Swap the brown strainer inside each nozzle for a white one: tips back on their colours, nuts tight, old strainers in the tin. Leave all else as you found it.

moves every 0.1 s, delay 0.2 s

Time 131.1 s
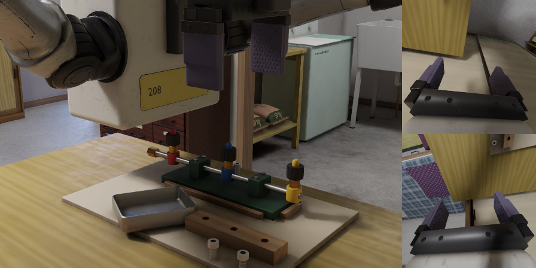C517 R509527380500600500565500576094e430494396 L609538459500600500565500576094e602506539

hold
B500501498
B500504491
B500508482
B500512473
B500517464
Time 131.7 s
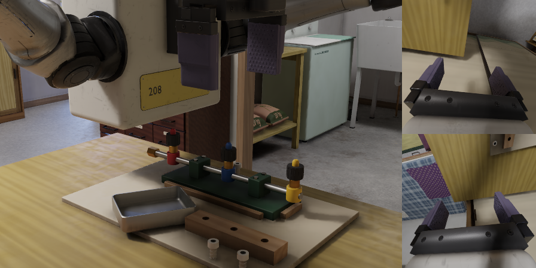C517 R507527380500600500566500575094e429494397 L608538457500600500566500575094e602506538

B499521456
B498524448
B497528442
B495531436
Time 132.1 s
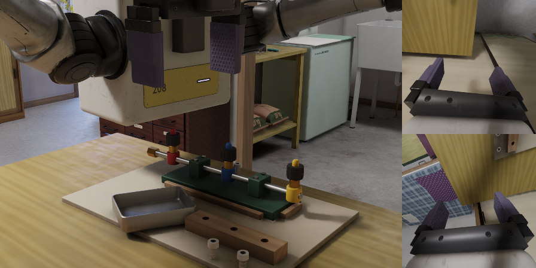C517 R494527383500600500575500567094e420494407 L604538448500600500574500567094e607506530

B493534431
B491536426
B488538422
B485539419
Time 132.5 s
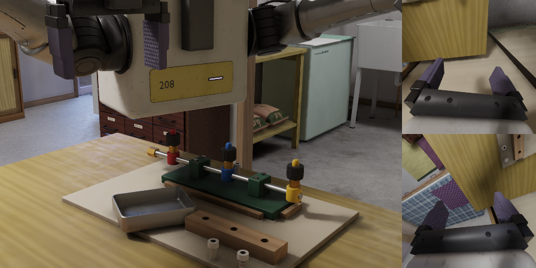C517 R473527393500600500586500551094e405494430 L593538435500600500586500551094e612506515

B482539418
B480538418
B478536419
B477533420
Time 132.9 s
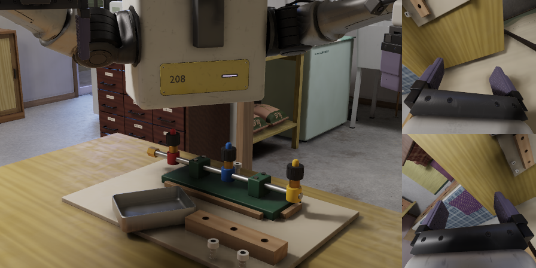C517 R447527415500600500596500528094e391494466 L574538427500600500596500528094e612506500

B476531422
B475528426
B475524430
B477520436
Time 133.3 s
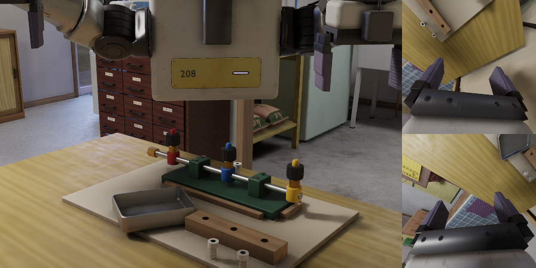C517 R425527444500600500600500505094e383494508 L551538426500600500600500505094e606506487

B479517442
B480514448
B483511456
B486509464
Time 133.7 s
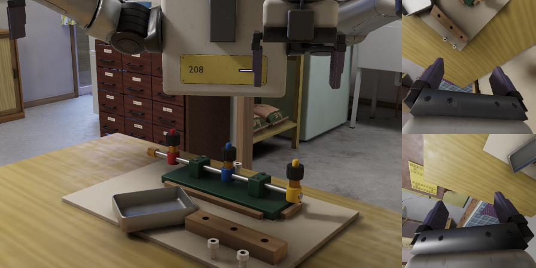C517 R411527473500600500599500486094e381494544 L530538431500600500599500486094e596506480

B489506473
B493504482
B497502491
hold
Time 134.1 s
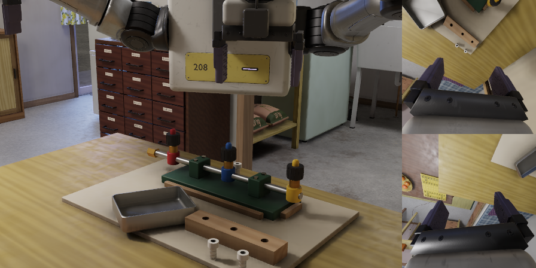C517 R404527489500600500597500476094e382494566 L519539435500600500597500476094e588506478

hold
hold
hold
hold
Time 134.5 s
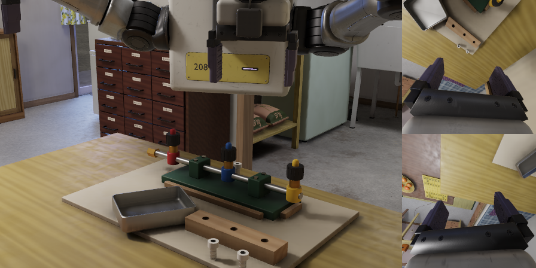C517 R404527490500600500597500475094e383494568 L518538435500600500597500475094e587506477

R506503499500500500460 L504504505500503500460
R515507497500499500460 L509509511500506500460
R528513494500499500460 L517517520500511500460
R539518491500499500460 L523523527500516500500
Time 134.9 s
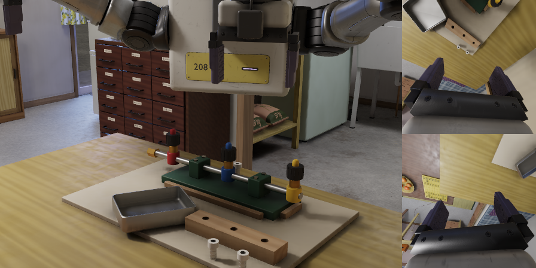C517 R405528490500600500597500475092e383494568 L519540437500600500596500472094e588507477

R546521489500498500460e512495478 L527527532500518500460
R548522489500498500460e515494475 L528528533500519500461
R548523489500498500465e517495473 L528530533501519500500
R548523489500498499500e518497471 L527532532501519500500
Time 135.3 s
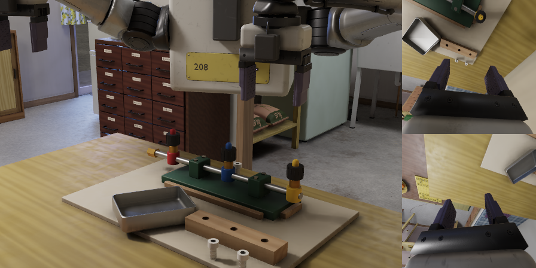C517 R422535486500600500597500477056e386493561 L529550449500600499587500451068e603512479

R549522488500498499500e520498470 L524535528501519500500
R549522488500498500500e523499468 L518536523500517500500
R548523489500498500500e525500468 L511530513500512500500
R548522489499498500500e527502468 L504520505500506500500
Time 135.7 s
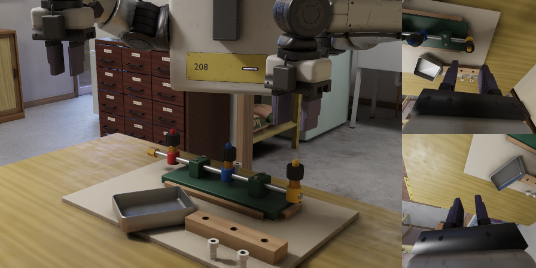C517 R444545481500600500598500480026e394491548 L540564461500600500570500428043e618519483

R548522488499498500500e530503468 L501510501500502500500
R548522488500498499500e532504469
R548522489500498499500
R548522489
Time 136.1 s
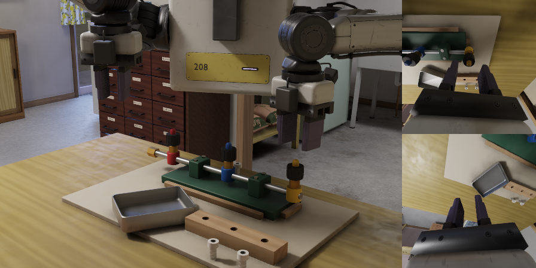C517 R464555476499600500599501483026e406491534 L542572464500600499563500423043e622524485

R546524490500498500500
R541524491500498500500e533511476
R528519493e524508484
R515514496499499500500e513506491
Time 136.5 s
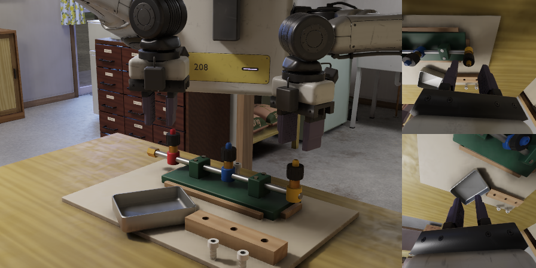C517 R485565471500600501599500486026e421495521 L542572464500600500563500423043e622524485

R505508499
hold
R500500500
hold
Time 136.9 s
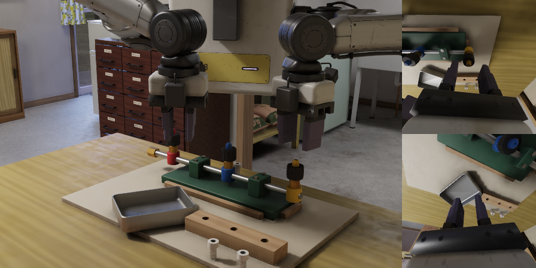C517 R491571470500600500599500487026e428498516 L542572464500600500563500423043e622524485

L499501499500501500500
L498506498500504500500
L497514496500508500500
L497523497500513500500
L497529498500516500500
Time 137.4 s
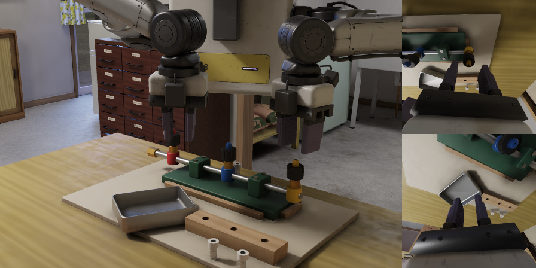C517 R491570470500600500599500487026e428498516 L542573463500600500560500420043e621524484

L498526499500514500500
L499518499500510500500
L500509499500505500500
L501503500
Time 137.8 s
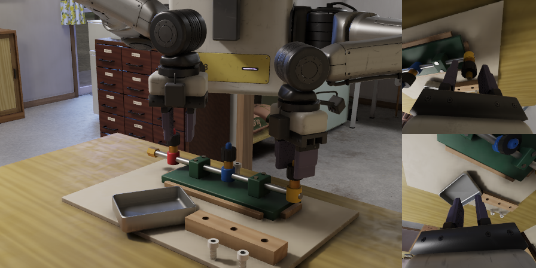C517 R491570470500600500599500487026e428498516 L541584462500600500543500410043e620530483

hold
L500500500500500500460
L500500500500500500460
L500500500500500500460
hold
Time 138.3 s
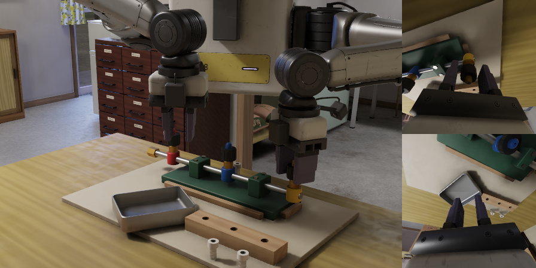C517 R491570470500600500599500487026e428498516 L541586462500600500540500408043e620531483

L500500500500500500460
hold
hold
hold
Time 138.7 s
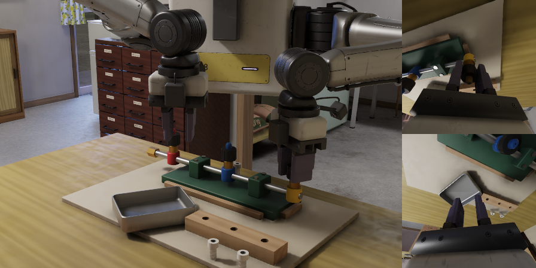C517 R491570470500600500599500487026e428498516 L541586463500600500540500408028e620531483

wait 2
L500500499500477500500e500497500
L500500499500453500500
L500500499500444500500
L500500500500444500500e500499500
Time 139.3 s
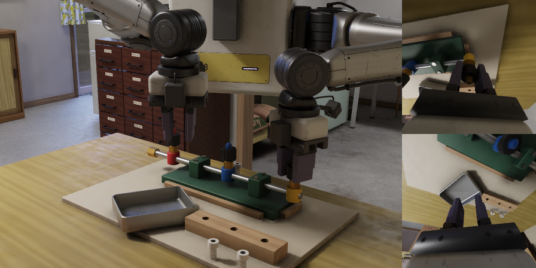C517 R491570470500600500599500487026e428498516 L541586462500600500560500420028e620531483

L500500500500443500500
L500500500500444500500
R500500500 L500500500500444500500e500499500
L499500500500444500500
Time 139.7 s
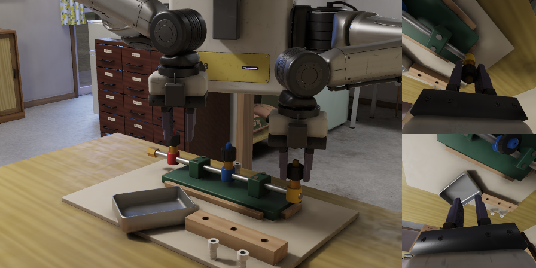C517 R491570470500600500599500487026e428498516 L541586462500600500600500491028e620530483

L499500500500444500500
L499500500500444500500e500499500
L499500500500444500500
L499500500500444500500
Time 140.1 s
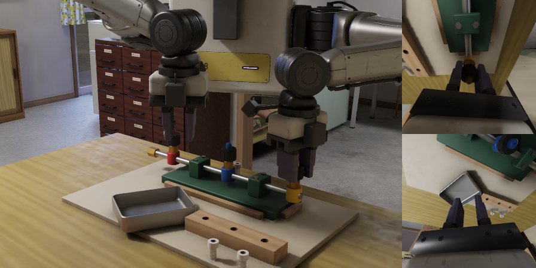C517 R491570470500600500599500487026e428498516 L541586462500600500574500568028e620531483

L499500500500444500500
L499500500500444500500e500497500
L499500499500444500500
L499500499500444500500
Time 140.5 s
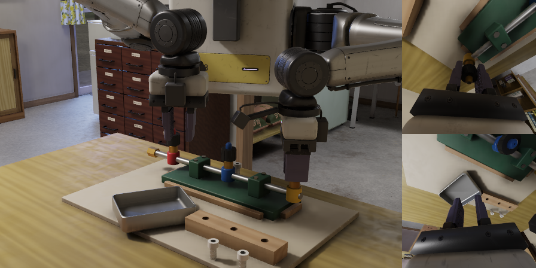C517 R491570470500600500599500487026e428498516 L541586463500600500499500600028e620531483

L499500499500444500500
L499500499500444500500
L499500499500444500500e501499500
L500500499500444500500
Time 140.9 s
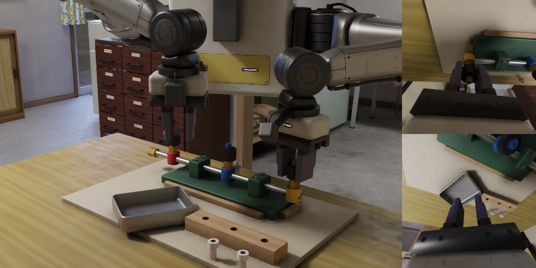C517 R491570470500600500599500487026e428499516 L541586463500600500426500567028e619530483

L500500499500444500500
L500500499500444500500e499497500
L500500499500444500500
L500500499500444500500
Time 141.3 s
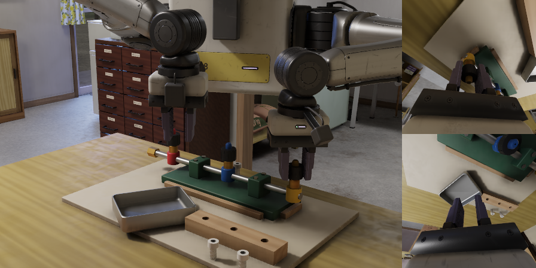C517 R491571470500600500599500487026e428498516 L541586463500600500401500490028e619531483

L500500499500444500500
L500500499500444500500
L500500499500444500500e500498500
L500500500500448500510
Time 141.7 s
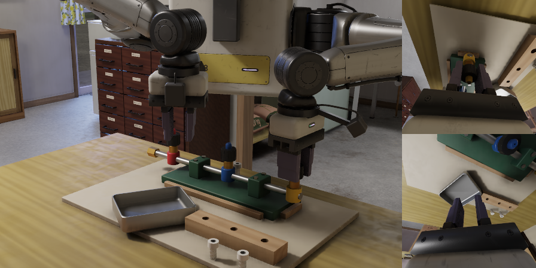C517 R491570470500600500599500487026e428499516 L541585462500600500441500420028e619530483

L501500500500467500509
L501500500500488500500
hold
hold
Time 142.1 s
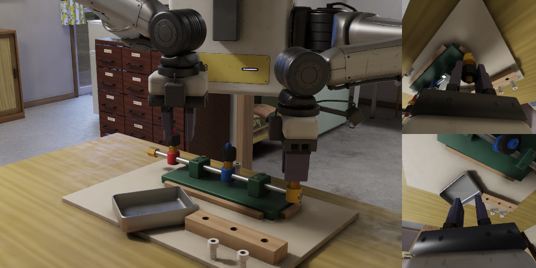C517 R491570470500600500599500487026e428498516 L541585462500600500497500400028e619530483

hold
hold
hold
L499500500500523500500
L499499500500546500500
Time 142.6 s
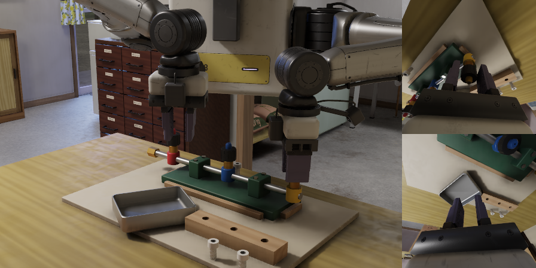C517 R491570470500600500599500487026e428498516 L541585462500600500497500400037e620530483

L500499500500556500500e500498500
L500500500500556500500
L500500500500556500500
L500500500500556500500
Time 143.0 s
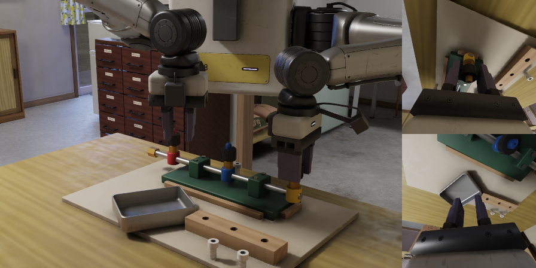C517 R491570470500600500599500487026e428498516 L541585462500600500437500422037e619530483

L500500500500556500500e500499500
L500500500500556500500
L500500500500556500500
L500500500500555500500
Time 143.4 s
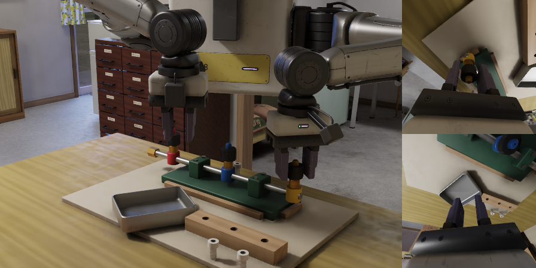C517 R491570470500600500599500487026e428498516 L541585462500600500400500494037e619530483

L500500500500556500500e500498500
L500499500500556500500
L500499500500556500500
L500500500500556500500
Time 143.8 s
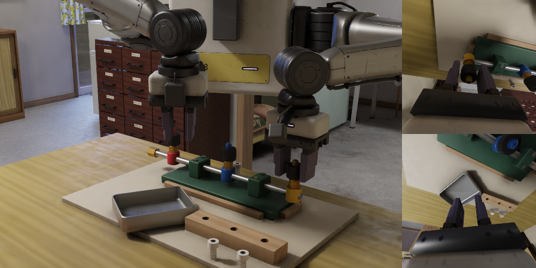C517 R491570470500600500599500487026e428498516 L541585462500600500429500570037e619530483

L500500500500556500500e500500500
L500500500500556500500
L500500500500556500500
L500500500500555500500e499497500
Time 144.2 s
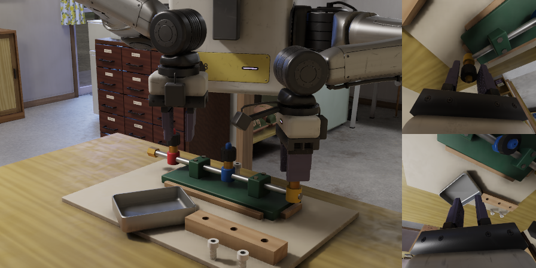C517 R491570470500600500599500487026e428498516 L541585462500600500504500600037e619530483

L500500500500555500500
L500500500500556500500
L500500500500556500500
L500500500500556500500
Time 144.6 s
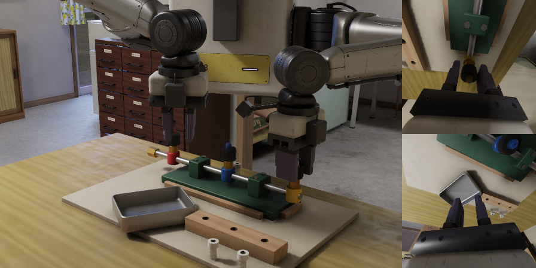C517 R491570470500600500599500487026e428499516 L541585462500600500577500564037e619530483

L500500500500556500500e500500500
L500500500500556500500
L500500500500556500500
L500500500500556499500e500497500
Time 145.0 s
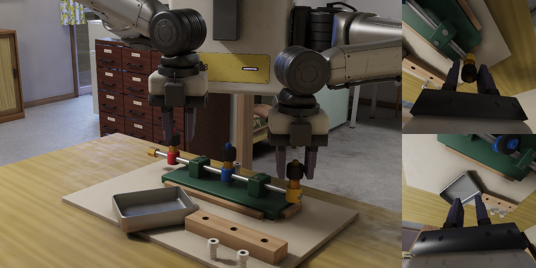C517 R491570470500600500599500487026e428498516 L541585462500600500599500486037e620531483

L500500500500556499500
L500500500500552500500
L500500500500533500500
hold
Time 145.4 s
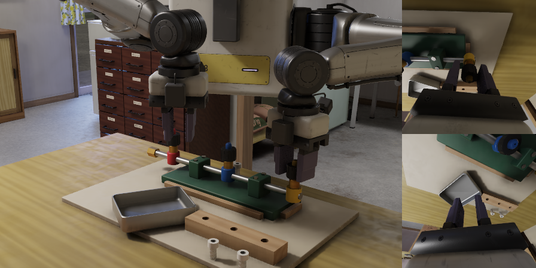C517 R491570470500600500599500487026e428499516 L541585462500600500557500418037e619530483

hold
L500500500500500500463
hold
hold
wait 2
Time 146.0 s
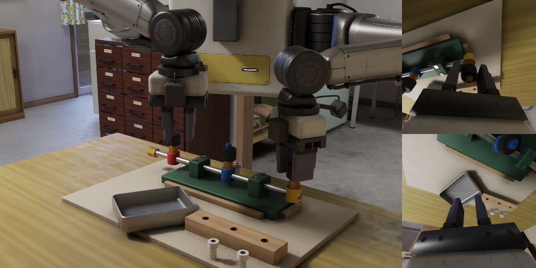C517 R491570470500600500599500487026e428499516 L541585462500600500539500408037e619531483

hold
hold
hold
L500500500500477500500
L500500500500453500500
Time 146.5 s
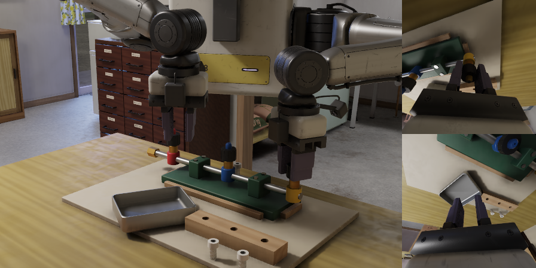C517 R491570470500600500599500487026e428499516 L541585462500600500539500408028e619531483

L500500500500444500500e500496500
L500500500500445500500
L499500500500444500500
L499500500500444501500
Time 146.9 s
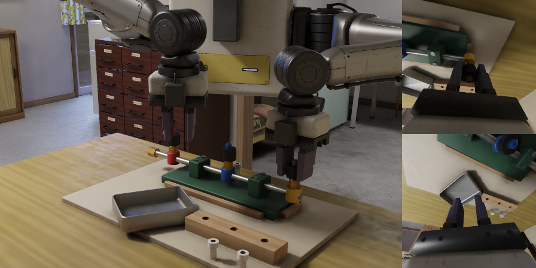C517 R491570470500600500599500487026e428498516 L541585462500600500582500442028e619530483

L499500500500444501500
L499500500500444500500e500497500
L499500500500444500500
L499500500500444500500
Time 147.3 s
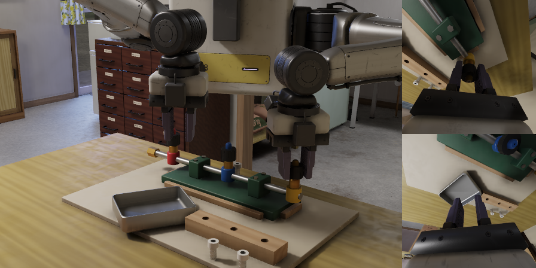C517 R491570470500600500599500487026e428498516 L541585462500600500598500521028e619531483

L499500500499444500500
L499500500499444500500
L499500500500444500500e500497500
L499500500500444500500
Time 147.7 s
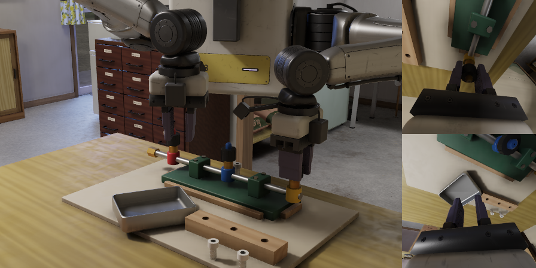C517 R491570470500600500599500487026e428499516 L541585462500600500550500587028e619530483

L499500500499444500500
L499500500500444500500
L499500500500444500500
L499500500500444500500e500496500
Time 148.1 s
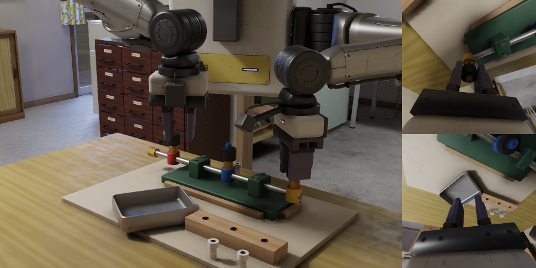C517 R491570470500600500599500487026e428499516 L541585462500600500469500595028e619530483

L499500500500444500500
L499500500500444500500
L499500500500444500500
L499500500500444500500
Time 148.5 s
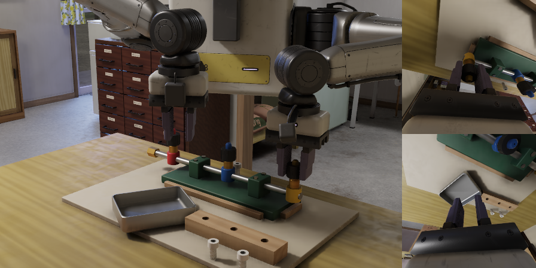C517 R491570470500600500599500487026e428498516 L541585462500600500409500541028e619529483

L499500500500444500500e500497500
L500500500500444500500
L500500500500444500500
L500500500500444500500
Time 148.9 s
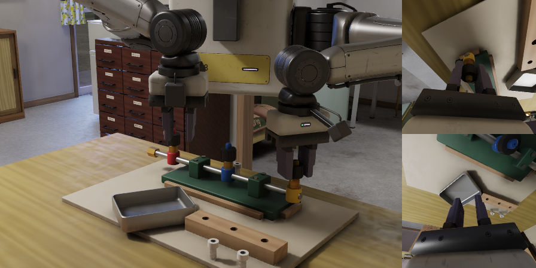C517 R491570470500600500599500487026e428498516 L541585462500600500409500460028e619529483

L500500500500444500500
L500500500500448500510e500497500
L500500500500467500500
hold
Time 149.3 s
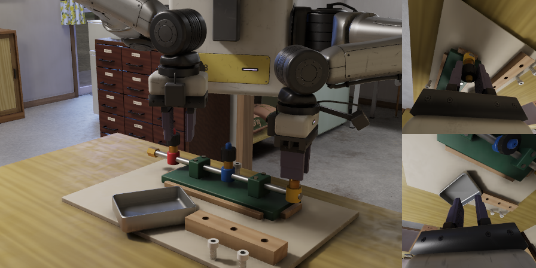C517 R491570470500600500599500487026e428498516 L541585462500600500468500405028e619530483

hold
L500500500500500500500
hold
hold
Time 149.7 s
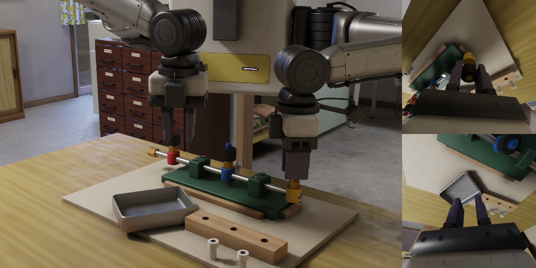C517 R491570470500600500599500487026e428498516 L541585462500600500497500400036e619529483

hold
L500500500500523500500
L500500500500546500500
L500500500500555500500
L500500500500556500500
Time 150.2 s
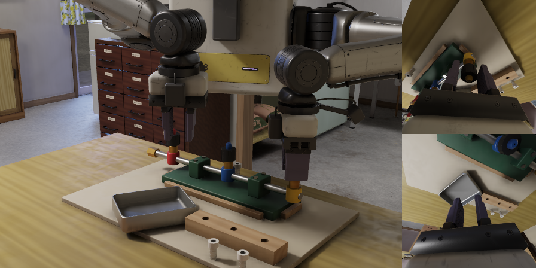C517 R491570470500600500599500487026e428498516 L541585462500600500484500401038e619529483

L500500500500556500500e500498500
L500500500500556500500
L500500500500556500500
L500501500500556500500
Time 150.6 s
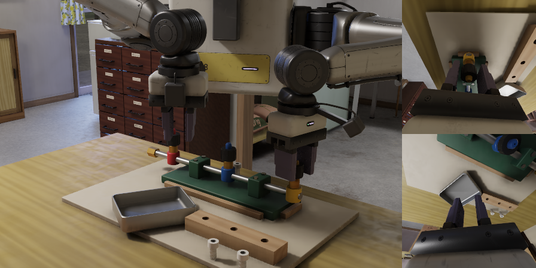C517 R491570470500600500599500487026e428498516 L541585462500600500417500445038e619530483

L500500500500556500500e499498500
L500499500500556500500
L500499500500556500500
L500500500500556500500
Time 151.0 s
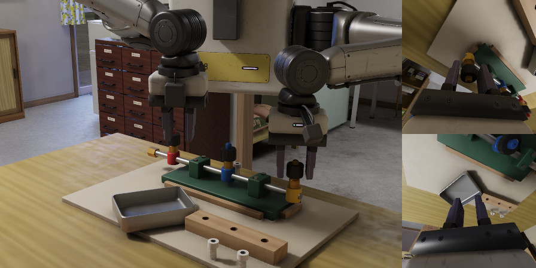C517 R491570470500600500599500487026e428498516 L541585462500600500403500525038e619530483

L500501500500556500500e500498500
L500500500500556500500
L500499499500556500500
L500500500500556500500
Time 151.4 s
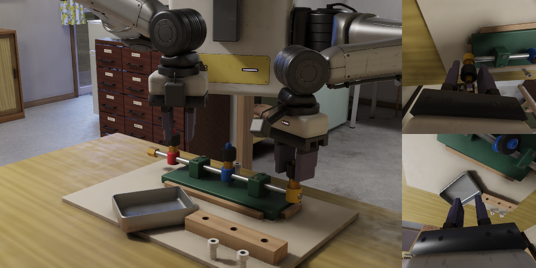C517 R491570470500600500599500487026e428499516 L541585462500600500453500588038e619530483

L500500500500556500500
L500500500500556500500e500499500
L500500500500556500500
L500500500500556500500
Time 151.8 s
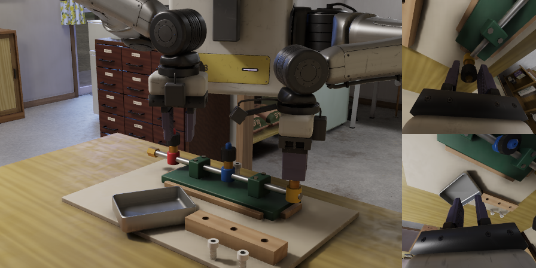C517 R491570470500600500599500487026e428499516 L541585462500600500535500594038e619530483

L500501500500556500500
L500500500500556500500e499497500
L501500500500556500500
L500499500500556500500
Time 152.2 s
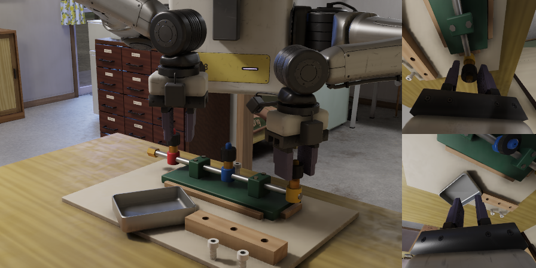C517 R491570470500600500599500487026e428498516 L541585462500600500593500537038e619531483

L500500500500555500500
L500500500500555500500
L500500500500556500500e500497500
L500500500500552500500
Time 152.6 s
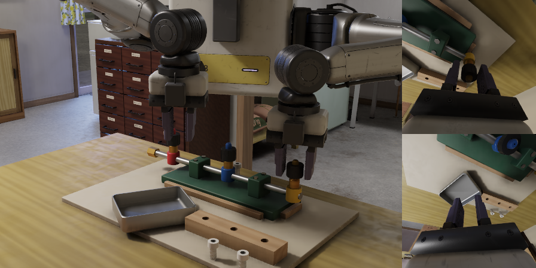C517 R491570470500600500599500487026e428499516 L541585462500600500590500457038e620530483

L500500500500533500500
L500500500500512500500
L500500500
L500500500500500500462
